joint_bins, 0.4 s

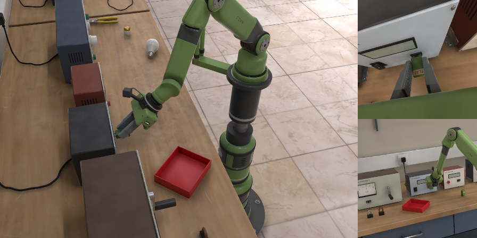R joints 20 42 114 52 -31 165, 477 -249 910, 52 -52 -68, -71 -71 0, 25. Camera 1085 308 1712, -64 -36 -68, -50 87 1

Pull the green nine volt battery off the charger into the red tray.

111 114 154 141 113 140 1
